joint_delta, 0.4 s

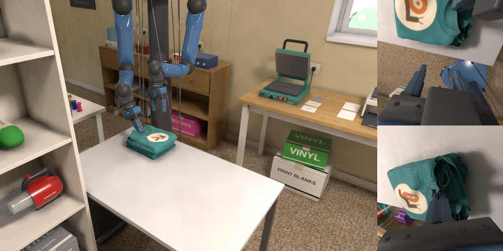R joints 3 5 90 19 -77 -138, 537 -164 82, 31 31 -90, -64 -63 -44, 2. L joints -42 11 98 -10 -102 -7, 434 -51 149, 19 5 -98, -71 -68 -17, 60. Torso joints 786. Base. Camera 1889 -149 823, -87 16 -47, 17 99 2

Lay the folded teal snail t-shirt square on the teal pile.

R534469526552524456499 B500500500
